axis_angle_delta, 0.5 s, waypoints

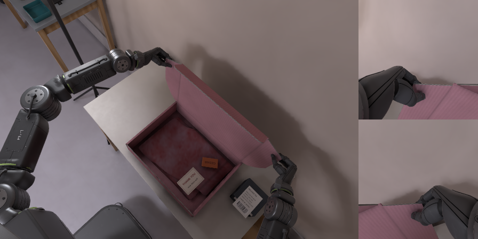R 758 -236 353, 42 79 -45, 89 -46 1, 0, tips 13 32 104, 18 42 105, 4 45 106, -10 49 102, -24 45 92. L 756 284 353, 42 -78 -45, -88 -47 -1, 0, tips 13 -32 104, 19 -42 104, 3 -45 105, -11 -48 102, -22 -50 91. Base. Camera 339 -122 1140, 32 24 -92, 71 -70 6

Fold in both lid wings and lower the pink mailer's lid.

right position: -0.9 0.1 -0.1; rotation: 0.28 -0.23 -0.93 4.8; gripper: 0.1; thumb: 0.3 2.2 -1.0; index: -0.2 -0.8 -0.4; middle: 0.0 -0.6 -0.3; ring: 0.0 -0.4 -0.2; little: 0.3 -0.2 -0.1
left position: -0.9 -0.1 -0.1; rotation: -0.14 -0.25 0.96 4.7; thumb: 0.3 -2.1 -0.9; index: -0.2 0.8 -0.4; middle: 0.1 0.5 -0.3; ring: 0.0 0.4 -0.2; little: 0.1 0.0 0.0
base: 0.0 0.0 0.0
